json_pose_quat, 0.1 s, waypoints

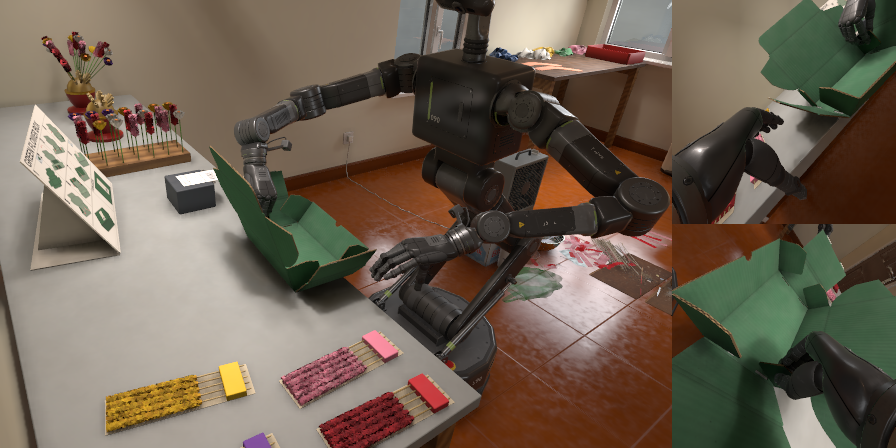R 610 -124 817, 19 -11 -98, 4 99 -11, 0, tips 16 40 123, 21 52 126, 3 50 124, -12 49 120, -28 49 109. L 488 286 830, 41 -19 -89, -82 36 -45, 96, tips 15 12 123, 21 -106 124, 4 -107 125, -12 -107 122, -27 -101 104. Base. Camera 1107 875 1439, -52 -69 -50, -82 57 6
{"right": {"position": [0.610, -0.124, 0.817], "rotation": [0.097, 0.014, 0.994, -0.055], "gripper": 0.000, "thumb": [0.016, 0.040, 0.123], "index": [0.021, 0.052, 0.126], "middle": [0.003, 0.050, 0.124], "ring": [-0.012, 0.049, 0.120], "little": [-0.028, 0.049, 0.109]}, "left": {"position": [0.488, 0.286, 0.830], "rotation": [0.126, -0.532, 0.814, -0.196], "gripper": 0.096, "thumb": [0.015, 0.012, 0.123], "index": [0.021, -0.106, 0.124], "middle": [0.004, -0.107, 0.125], "ring": [-0.012, -0.107, 0.122], "little": [-0.027, -0.101, 0.104]}, "base": [0.000, 0.000, 0.000]}

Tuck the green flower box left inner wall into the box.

{"right": {"position": [0.610, -0.125, 0.811], "rotation": [0.092, 0.013, 0.994, -0.057], "thumb": [0.018, 0.078, 0.101], "index": [0.018, 0.023, 0.109], "middle": [0.004, 0.043, 0.121], "ring": [-0.011, 0.048, 0.120]}, "left": {"position": [0.489, 0.271, 0.825], "rotation": [0.125, -0.530, 0.816, -0.195], "index": [0.022, -0.106, 0.124], "middle": [0.004, -0.106, 0.125], "ring": [-0.012, -0.106, 0.122], "little": [-0.028, -0.103, 0.103]}}
